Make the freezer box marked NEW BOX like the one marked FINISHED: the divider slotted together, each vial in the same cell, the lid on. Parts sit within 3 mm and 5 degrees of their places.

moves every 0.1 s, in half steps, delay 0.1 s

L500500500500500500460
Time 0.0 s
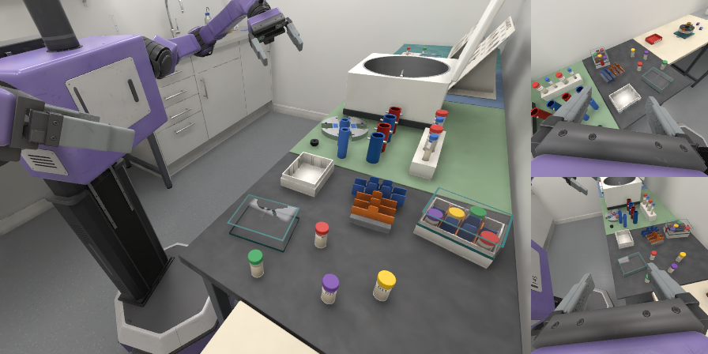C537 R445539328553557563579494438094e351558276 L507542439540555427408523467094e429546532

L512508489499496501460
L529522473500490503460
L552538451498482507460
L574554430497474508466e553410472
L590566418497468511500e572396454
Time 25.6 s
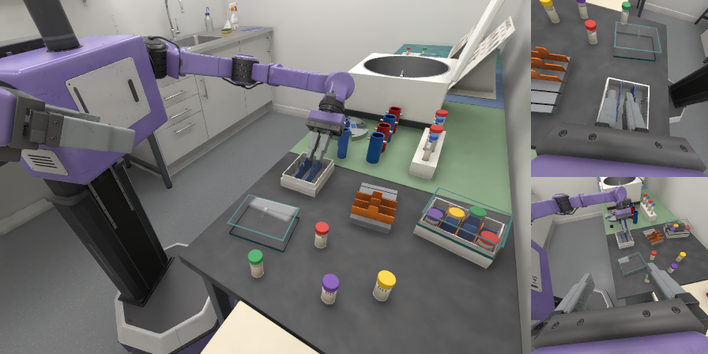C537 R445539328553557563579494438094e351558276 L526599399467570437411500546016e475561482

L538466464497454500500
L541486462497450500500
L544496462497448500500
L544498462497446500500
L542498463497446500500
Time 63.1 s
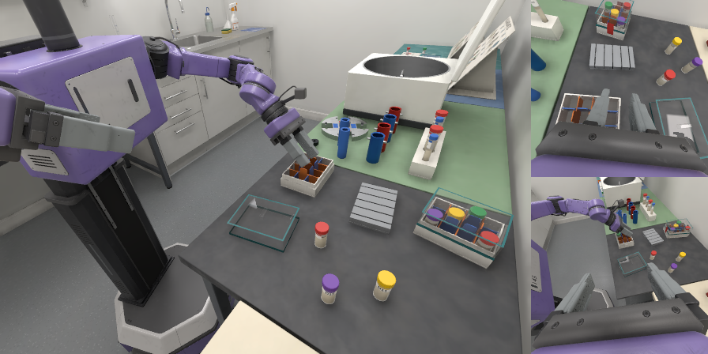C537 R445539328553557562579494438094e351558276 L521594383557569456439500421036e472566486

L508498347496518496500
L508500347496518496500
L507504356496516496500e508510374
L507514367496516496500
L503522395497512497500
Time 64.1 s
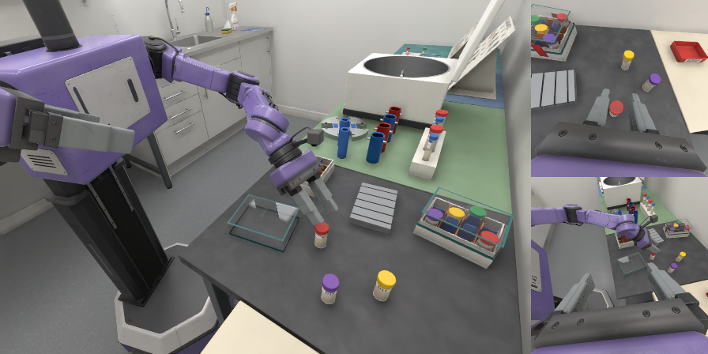C537 R445539328553557563579494438094e351558276 L523599343551566445427500432036e474569454

L500504500
hold
hold
L501512501
L503526500
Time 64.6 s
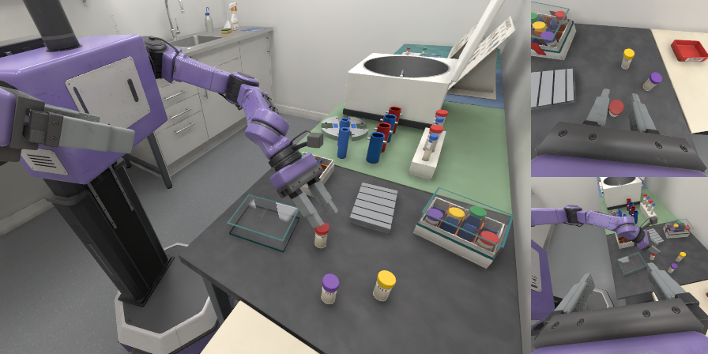C537 R445539328553557563579494438094e351558276 L523600343552566445427500432036e474569454

L503534500499502499500
L500534500
L500524500
L499514501500500500500
L500504500
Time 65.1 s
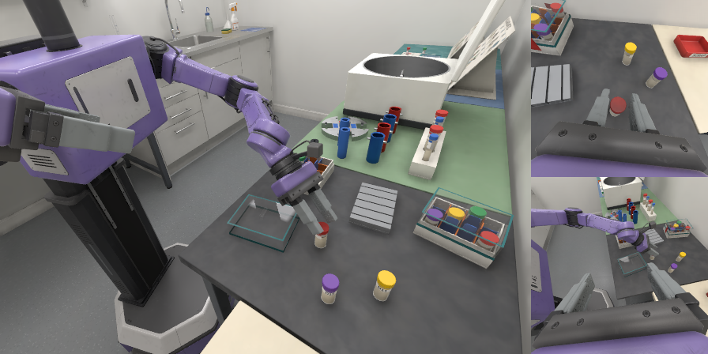C537 R445539328553557563579494438094e351558276 L524606343551565444427500432036e473572454

hold
hold
L501500501500500500485
hold
hold
hold
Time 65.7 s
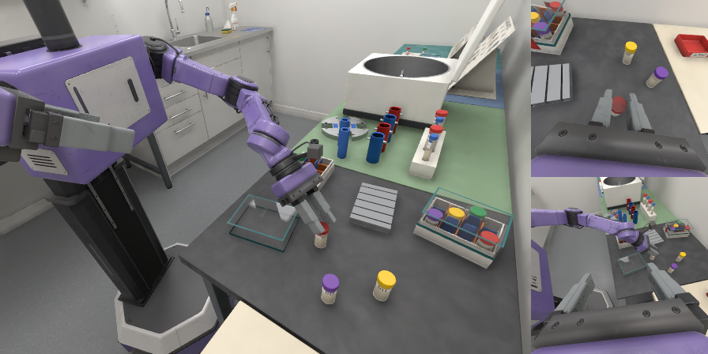C537 R445539328553557563579494438094e351558276 L524606343551565444427500432027e473572454

L500494500
L500474500500500500493
L500444503500500500504
L502410511
L503388527e519452523
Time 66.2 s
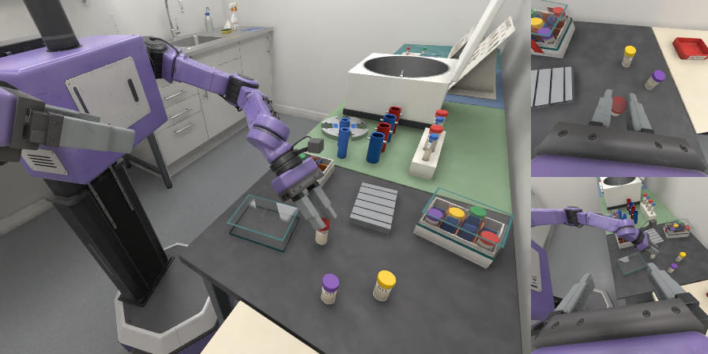C537 R445539328553557563579494438094e351558276 L524600343551565445427500432027e474569455

L510392557
L516412590
L522444617
L527470634
L527488642
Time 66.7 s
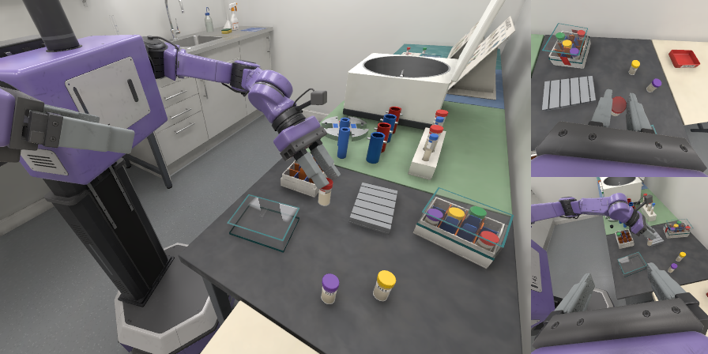C537 R445539328553557563579494438094e351558276 L527584359552565444427500432027e477562470

L528498647e472504622
L528502647
L528502647
L528504647501498501500
L527504645
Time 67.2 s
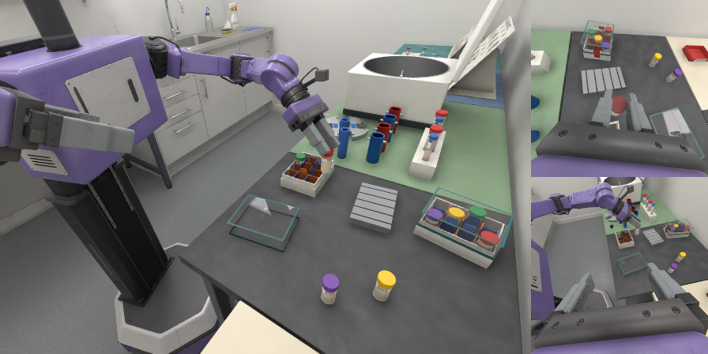C537 R445539328553557563579494438094e351558276 L532583387551565444427500432027e470562493

L526512635
L523520618e447498580
L516526584
L510530548
L504524521
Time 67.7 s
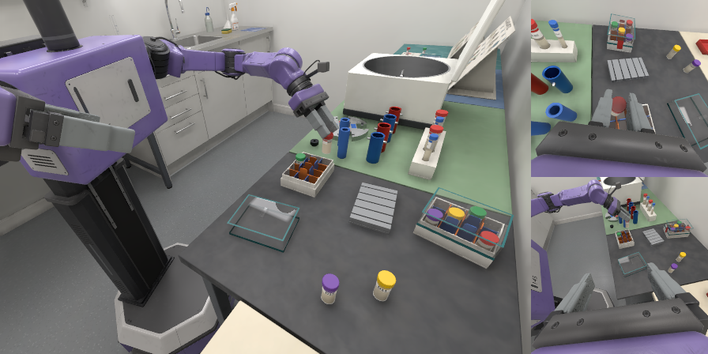C537 R445539328553557563579494438094e351558276 L537587409551566445427500432027e461561507

L501520507
hold
hold
L500502500
hold
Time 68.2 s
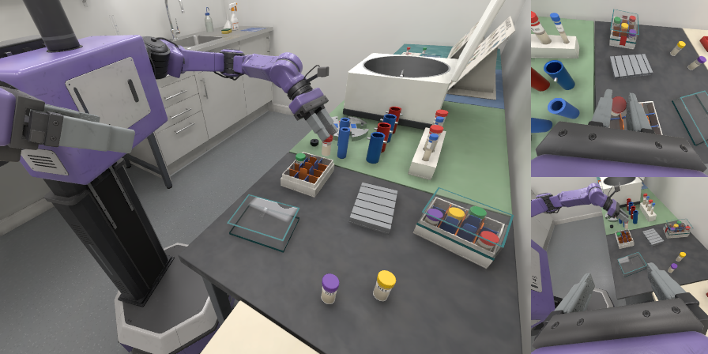C537 R445539328553557563579494438094e351558276 L537589409552566445427500431027e461562508

hold
L500512500
L500526500499500499500
L501540501
L501550501
L500554500
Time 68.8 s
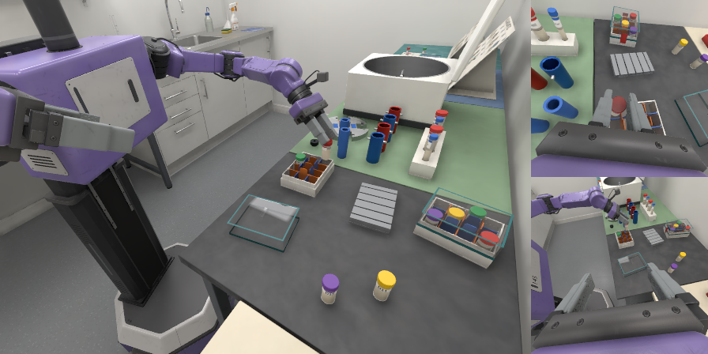C537 R445539328553557563579494438094e351558276 L537594409552565445427500431027e460563508

L499554499
L499550499
L500542500
L500532500
L500522500
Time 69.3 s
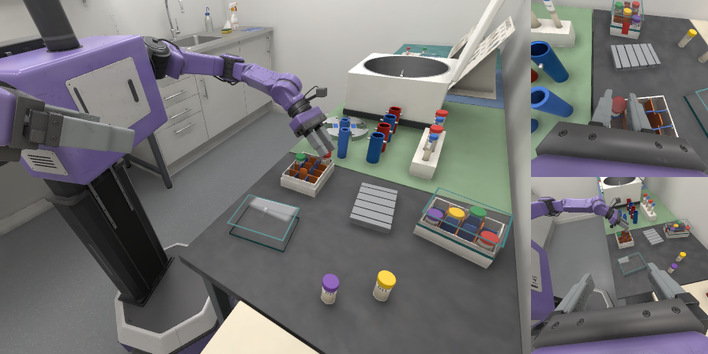C537 R445539328553557563579494438094e351558276 L537604409552565445427500431027e459566508

L500512500
hold
hold
hold
R500500500500500500460 L500502500500500500510
R500500500500500500460 L500502500500500500509
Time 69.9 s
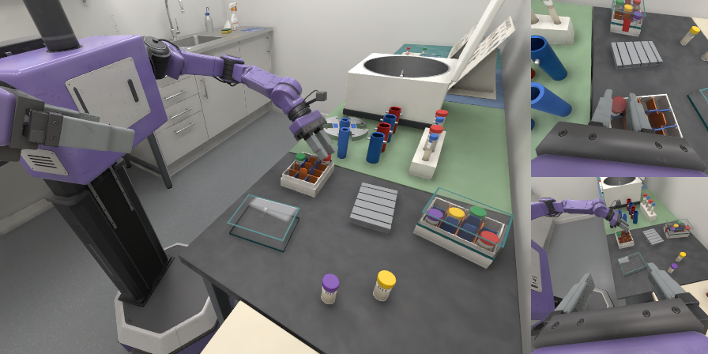C537 R445539328553557563579494438083e351558276 L537605409552565445427500431036e459567507

R500500500500500500460
R500500500500500500484
hold
hold
L499486501
L499464501
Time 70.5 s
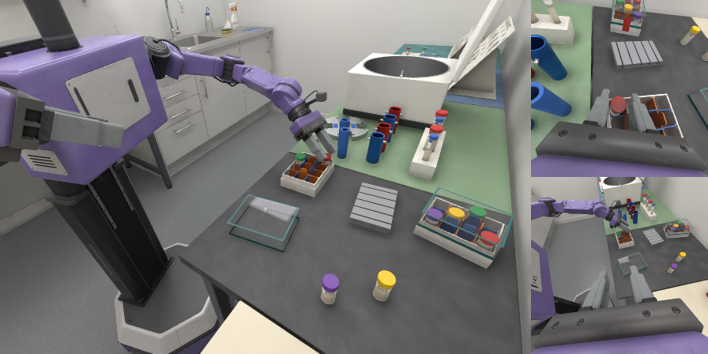C537 R445539328553557563579494438038e351558276 L537605409552565445427500431036e459567508

L494434505e500480508
L485406514501502501500e497468517
L471394530501504501500e485456533
L453394547503508503500e470452547
R513506499500504500500 L437406565503510503500
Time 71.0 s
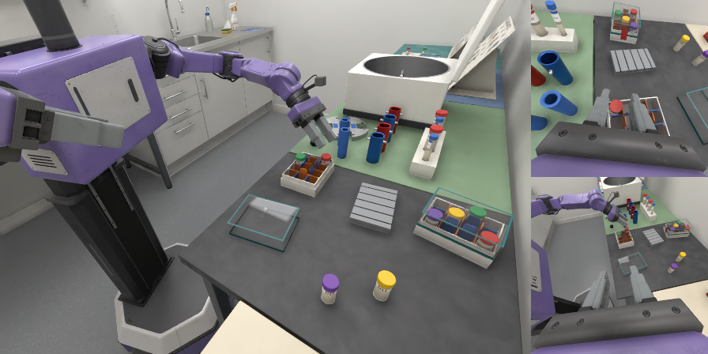C537 R445539328553557563579494438038e351558276 L534591412551566445427500432036e457561512

R534520495500512503500 L423420578503514503500
R565540491500522503500 L414434586503514503500
R592558484500532506500 L409444591506516503500
R614570481500540506500 L408448592506516503500
R624576477500544506500 L408450592504516504500
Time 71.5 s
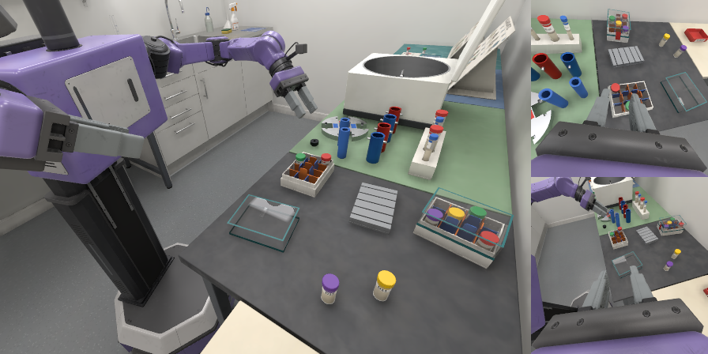C537 R455545326559558556571496430038e354554275 L519576427546568442421501438036e441549526

R629580477501546504500 L408452592504516504500
R630580474500546503500 L409452591504516504500
R628582476500546503500 L417458581504514504500
R630582474498546504500 L431464567503512503500
R628582476500546506500 L452476545
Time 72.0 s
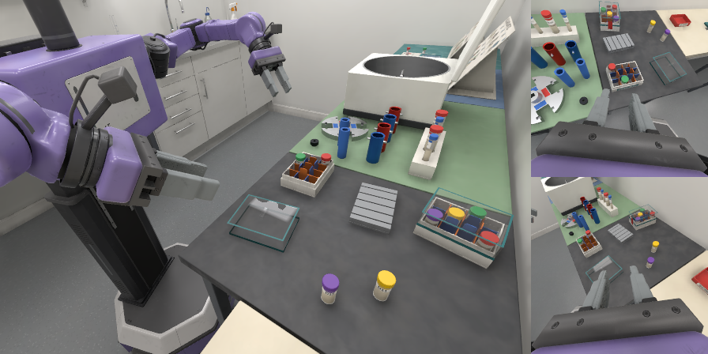C537 R480560322570561537548498412038e367541271 L502567444539570440416501446036e418537534

R629580477500546506500 L474486527
R629580477501546504500e628440514
R629582477500546503500e634454523
R627584477500544503500
R620590478500542503500
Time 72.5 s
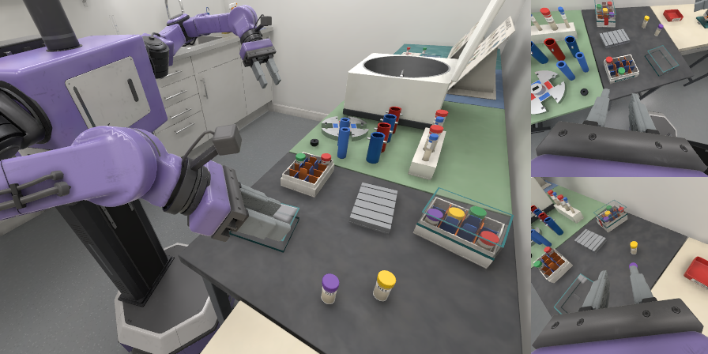C537 R505576317576564515519500402038e391529274 L498565449537571439414500449036e413535535

R604596482500538503500
R581602487500530503500
R554594490500520503500
R530574494500512500500 L499500499
R513550496
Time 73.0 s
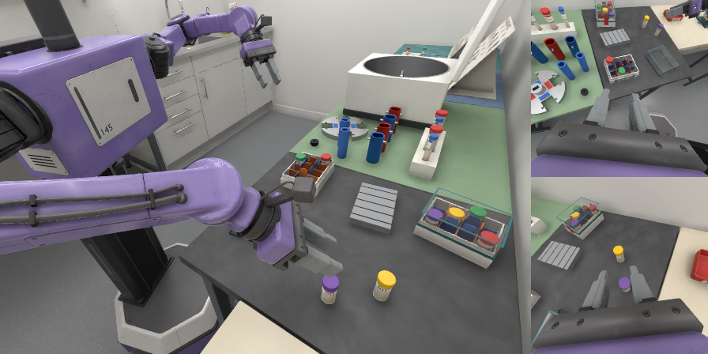C537 R522595314575566499499500400038e410532280 L498565449537571439414500449036e413535535

R504530499
R501518499
hold
hold
hold
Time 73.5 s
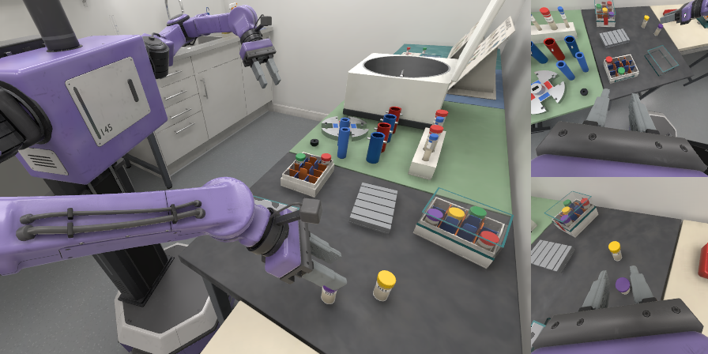C537 R523600313576565498497500400038e411534281 L498565449536571439414500449036e413535535

hold
hold
Re493524493
Re489548488
R500500500e488564487
Re483568488 Le501498499
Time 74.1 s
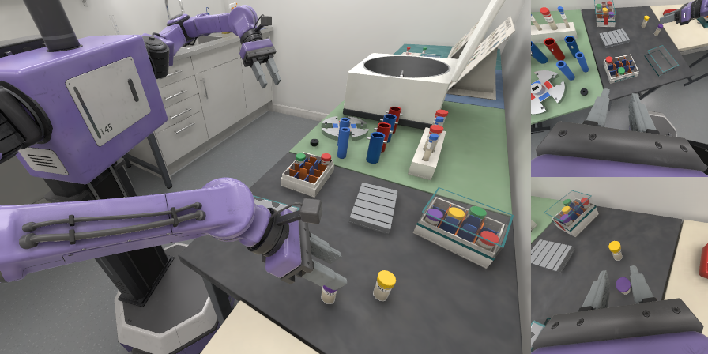C537 R523600314576566498497500400038e410539279 L498565449536571439414500449036e413535535

Re483568491
Re483570494
Re486570497 Le503506500
Re489572502
Re489570505
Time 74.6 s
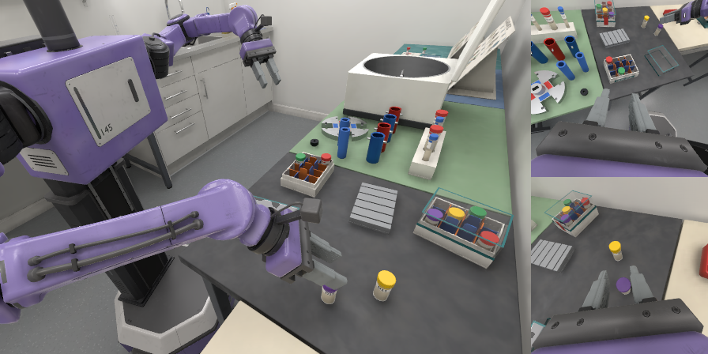C537 R523600314575566498497500400038e407552278 L498565449536571439414500449036e413535535

Re488570508
Re490570512
Re490570515
hold
R499500499
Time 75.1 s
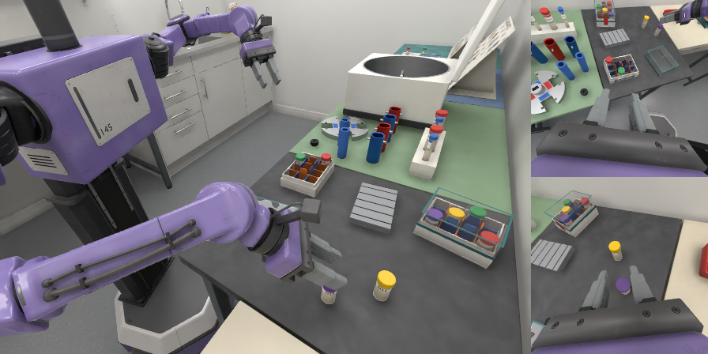C537 R523600314575566498497500400038e405565280 L498565449536571439414500449036e413535535

hold
hold
R500500500
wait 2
R501512499e497512503
R501526499
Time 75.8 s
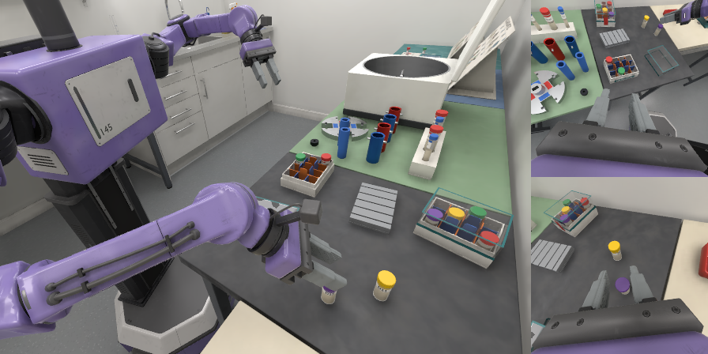C537 R523600313576565498497500400038e405567281 L498565449536571439414500449036e413535535

R501534499
R501534499
R500524500
hold
hold
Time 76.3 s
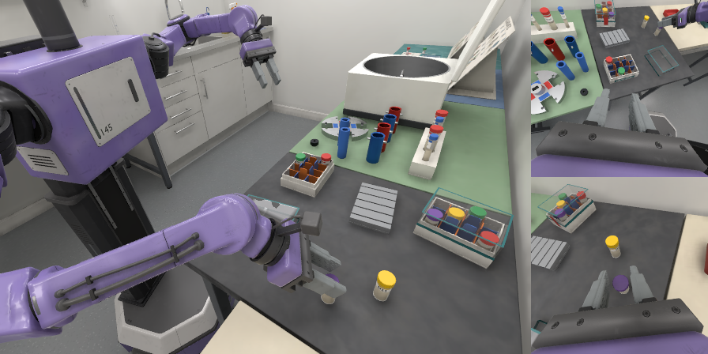C537 R524606313576565498497500400038e405569281 L498565449536571439414500449036e413535535

hold
hold
R500500500500500500483
hold
hold
hold
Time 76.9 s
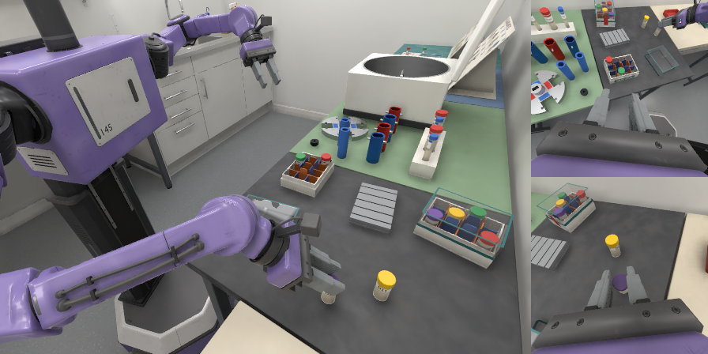C537 R524606313576565497497500400027e405569281 L498565449536571439414500449036e413535535

R500496500
R500472500
R500440503
R499404517500496500500
R500382535500490500500
R501392574499478501500e534468507
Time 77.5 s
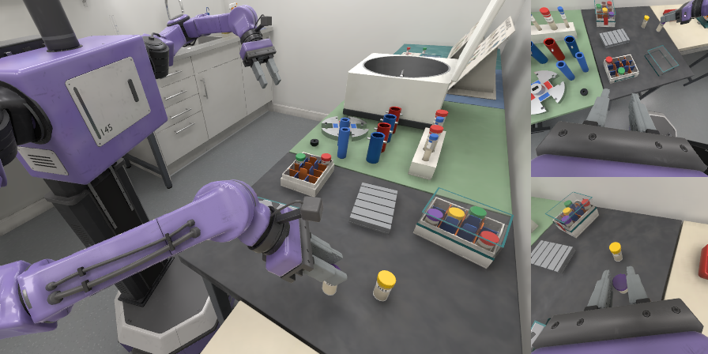C537 R524592316576565499499500400027e406565280 L498565449537571439414500449036e413535535

R502416610499468501500
R503450640500460500500
R504474656500456500500
R502490663500452500500
R502496666500452500500e561510547
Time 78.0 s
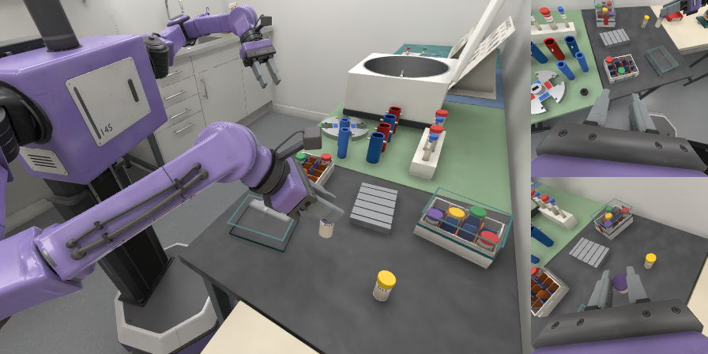C537 R524583343573566519526499403027e415562285 L498565449537571439414500449036e413536535

R499498666501452499500e561514553
R501498667501452499500e562516560
R499498666501452499500
R499500663500452500500
R498508656500454500500
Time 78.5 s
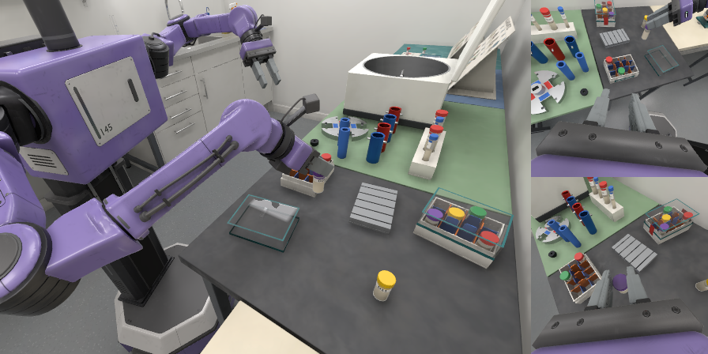C537 R525583372564566539553500415027e428564296 L498565449537571439414500449036e413535535

R497516640500458500500
R498524603501470499500
R498530562501482499500
R499528528
R498520510
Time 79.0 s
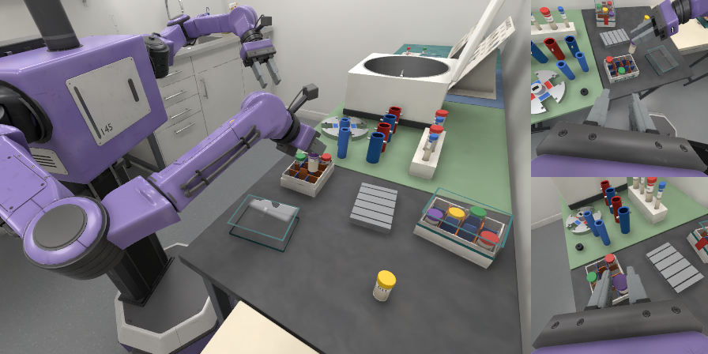C537 R524588392555566551568500427027e434566306 L498565449536571439414500449036e413535535

R500512503
hold
hold
hold
hold
R499512499
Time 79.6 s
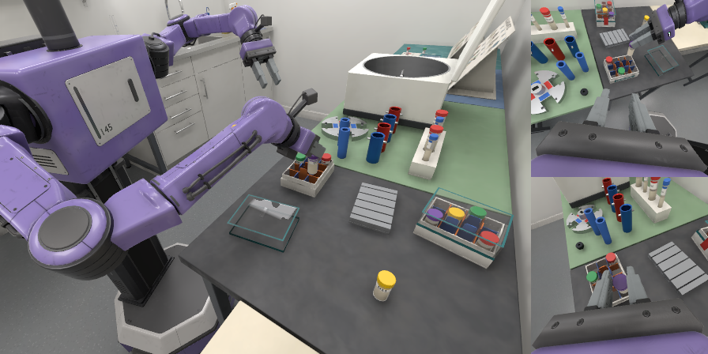C537 R524589392555565552568500427027e434567306 L498565449536571439414500449036e413535535

R500526500500500503500
R500542500e494524505
R500548500
R500552500
R499552499
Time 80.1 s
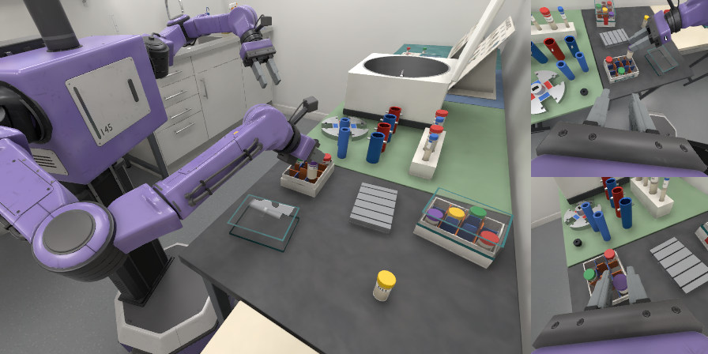C537 R525595392554566552568501427027e433570307 L498565449536571439414500449036e413536535

R499550499
R497544500
R500532500
R500522500
hold
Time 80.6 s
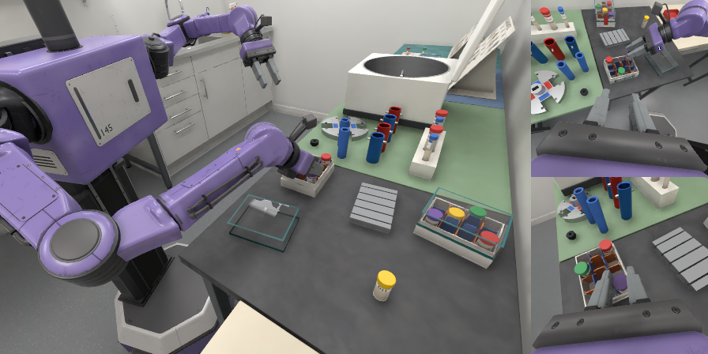C537 R524604392555566552568500427027e432574308 L498565449536571439414500449036e413536535

hold
hold
R500500500500500500510
R500500500500500500509
hold
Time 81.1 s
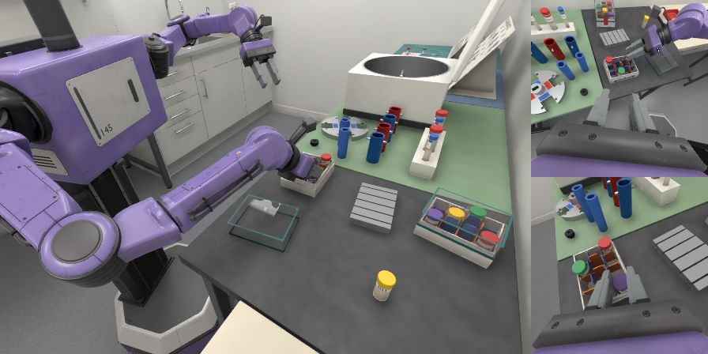C537 R524605392555566552568500427036e432574308 L498565449536571439414500449036e413536535

hold
R500496500
R500474494
R505452482500504500500
R516438450500510500500
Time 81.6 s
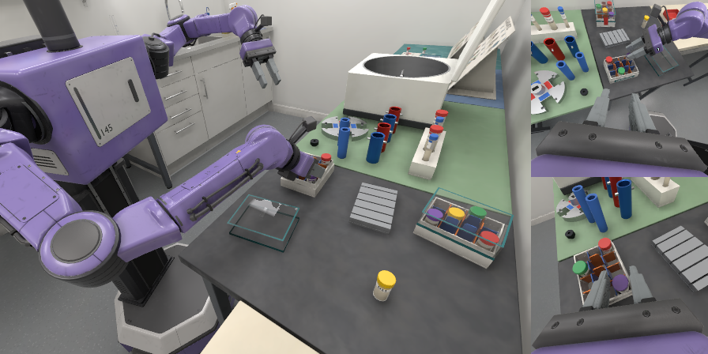C537 R525601391555566551568500427036e432573307 L498565449536571439414500449036e413536535

R525440416500516500500
R536456384500522500500e480478458
R541474365500526500500e473486457
R544488357500528500500e471494461
R544498354500530500500
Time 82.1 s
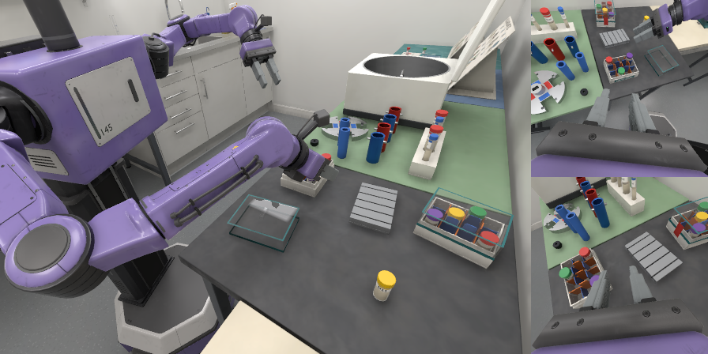C537 R531594371561566543557500418036e429569300 L498565449536571439414500449036e413536535

R544500354500530500500
R544500354500530500500
R544498351499528499500
R543498353499528499500
R543500353499528499500
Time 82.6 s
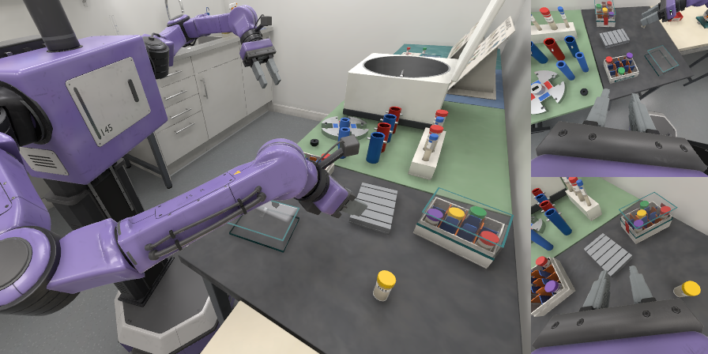C537 R540594343569566531541500409036e424567294 L498565449537571439414500449036e413536535

R543504356500530500500
R540512364500528500500e499498499
R535520382500524500500e501504504
R524526417500516500500
R513528452500510500500
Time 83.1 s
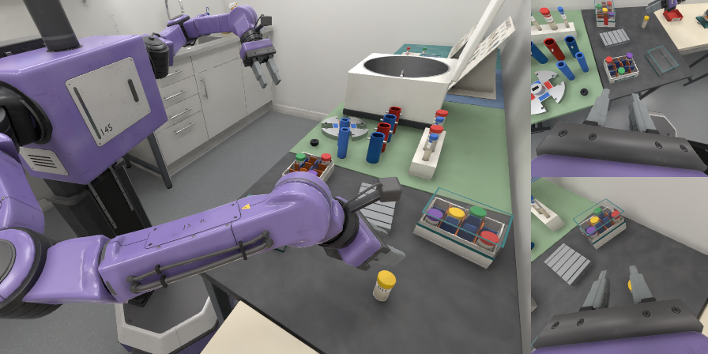C537 R547596318573566519525501403036e424566293 L498565449537571439414500449036e413536535

R505524479
R502518493
R500512497
hold
hold
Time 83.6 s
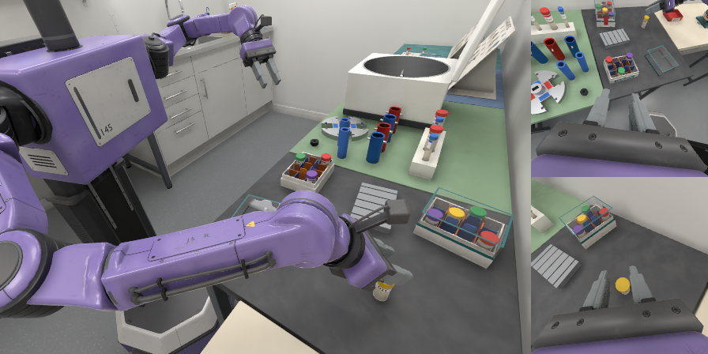C537 R548600315573566517523500403036e424567294 L498565449536571439414500449036e413536535

hold
hold
R500512500499500499500
R500524500
R500534500
R500534500
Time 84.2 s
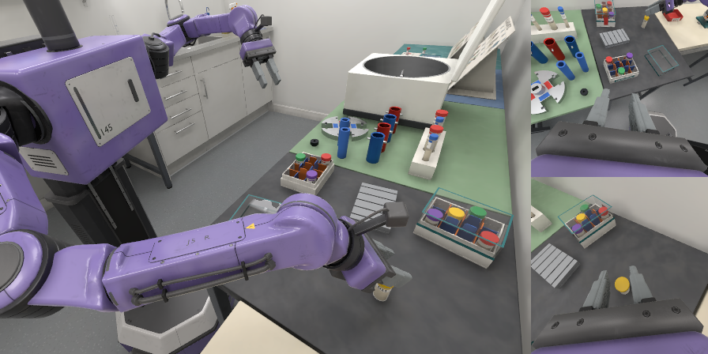C537 R548602315574565517523500403036e424568294 L498565449536571439414500449036e413536535

R500524500
hold
hold
hold
hold
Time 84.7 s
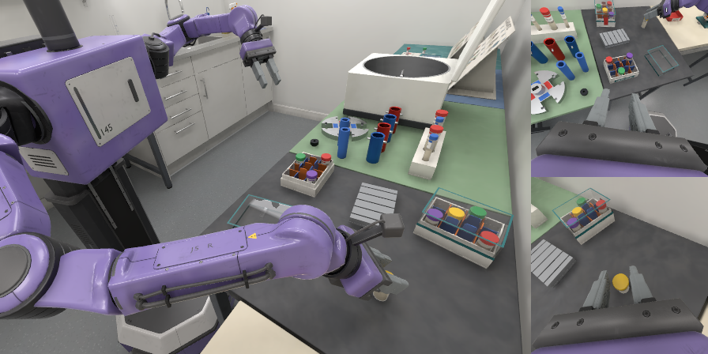C537 R548606315574565517523500403036e424569295 L498565449536571439414500449036e413536535

R500500500500500500485
hold
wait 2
R500486500500500500493
R500460500500500500504
R498426507
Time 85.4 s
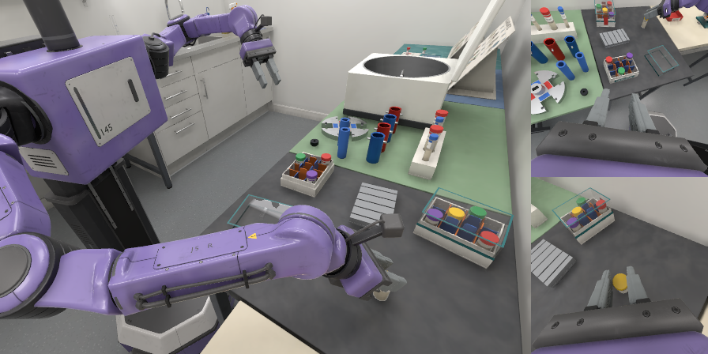C537 R548604315574565517523500403027e424569294 L498565449536571439414500449036e413536535

R494396517
R487388539
R479398572e504470493
R470426602
R465458623
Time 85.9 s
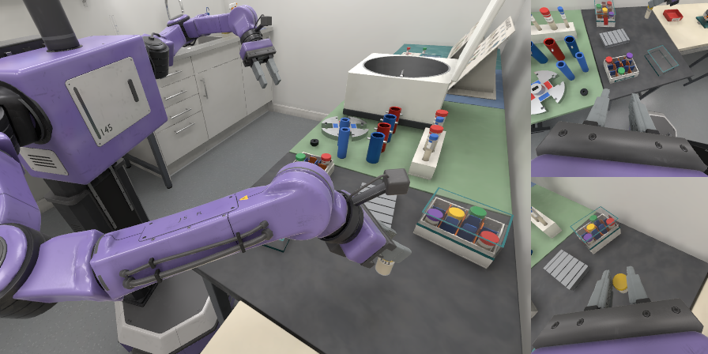C537 R545586324574565517523500403027e425562292 L498565449536571439414500449036e413536535

R462480635
R459494640
R457498642
R457500642
R456500643e531508539
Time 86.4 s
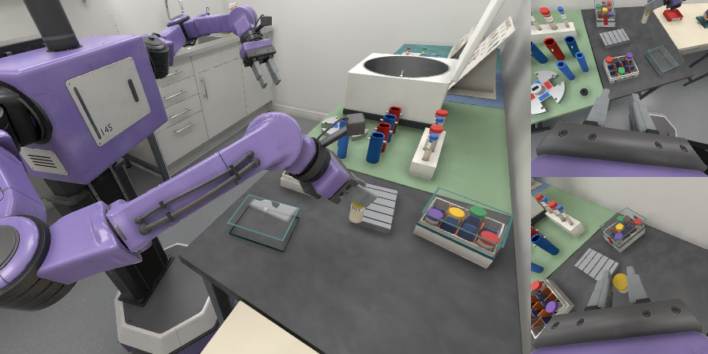C537 R538583348574565517522499403027e428562296 L498565449536571439414500449036e413536535

R457498642
R456500643
R457498642
R457500642
R457500642
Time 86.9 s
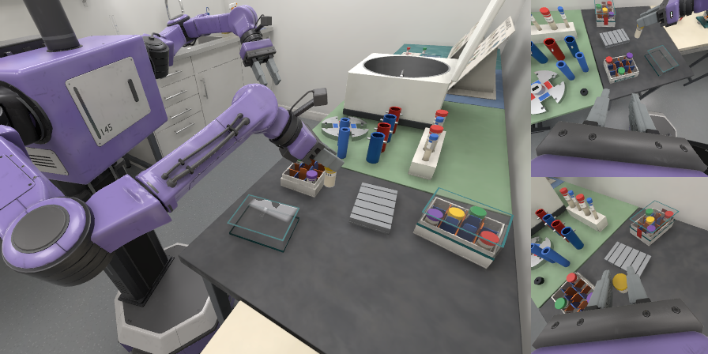C537 R530583375574565517522500403027e436562306 L498565449536571439414500449036e413535535

R460506636501498501500
R462514626
R470522597e524510560
R480526563
R489528532
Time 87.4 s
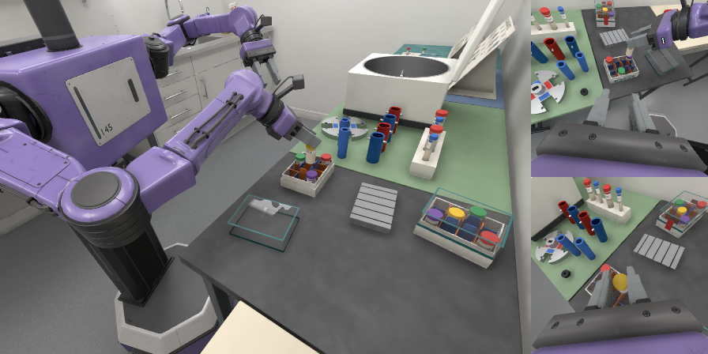C537 R523586400573566517523500403027e442562318 L498565449536571439414500449036e413535535

R495524513
R499516501
R500508500
hold
hold
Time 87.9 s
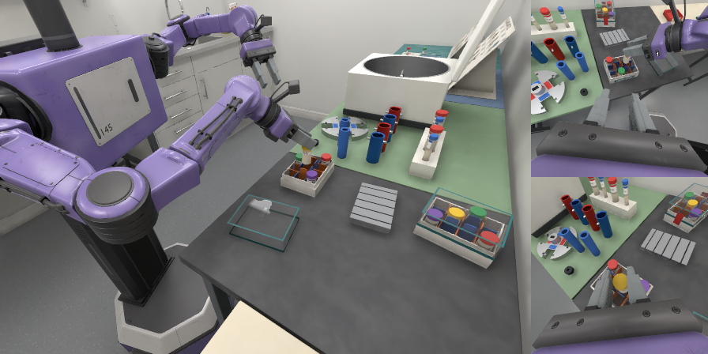C537 R522589402573566518523500403027e442564319 L498565449536571439414500449036e413535535

hold
R499514499499502499500
R499530499
R500546500
R500554500
R500554500
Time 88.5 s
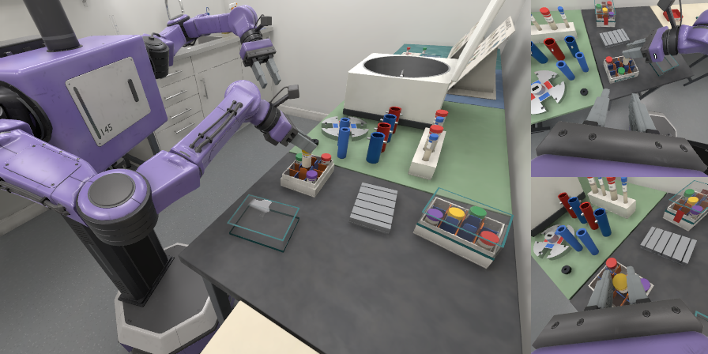C537 R522594402574565517522500403027e441566320 L498565449536571439414500449036e413535535

R500548500
R499538499
R499526499
R499514499
hold
